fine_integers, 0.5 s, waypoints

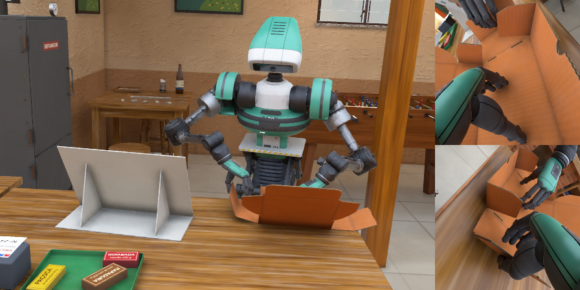R 503 -46 836, 19 0 -98, -16 99 -3, 25, tips 15 30 122, 21 67 124, 4 72 124, -12 70 121, -28 72 109. L 476 191 795, 3 -1 -100, -41 91 -2, 90, tips 15 6 125, 20 -99 126, 4 -99 125, -12 -101 121, -28 -99 105. Base. Camera 2090 284 1461, -93 -24 -26, -26 96 4
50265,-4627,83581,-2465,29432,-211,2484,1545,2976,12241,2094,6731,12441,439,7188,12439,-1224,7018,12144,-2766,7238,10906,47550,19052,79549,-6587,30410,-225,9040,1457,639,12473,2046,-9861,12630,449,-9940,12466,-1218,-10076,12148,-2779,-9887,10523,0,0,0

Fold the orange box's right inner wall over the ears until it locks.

50355,-3049,86081,-2484,29473,-202,592,1677,4129,12040,2093,5962,12299,441,6446,12390,-1225,6351,12149,-2775,6559,10909,47384,19064,78297,-6471,30580,-225,7483,1461,-204,12636,2047,-9921,12678,430,-9694,12547,-1222,-10059,12151,-2818,-10002,10410,24,37,2
